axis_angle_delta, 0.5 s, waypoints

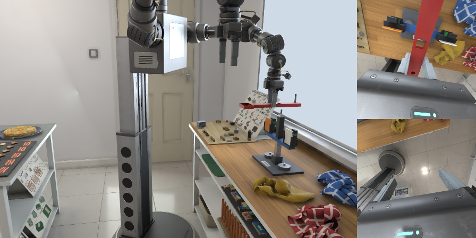R 460 -420 558, 0 0 -100, 48 -88 0, 110. L 605 58 324, -1 0 -100, 48 -88 0, 32. Base. Camera 630 -1441 629, -31 92 -26, 95 32 0

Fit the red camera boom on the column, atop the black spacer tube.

right position: 0.0 -0.1 0.0
left position: 1.3 -0.5 -2.1; rotation: 0.17 -0.98 0.04 0.4; gripper: 0.0
base: 0.0 0.0 0.0
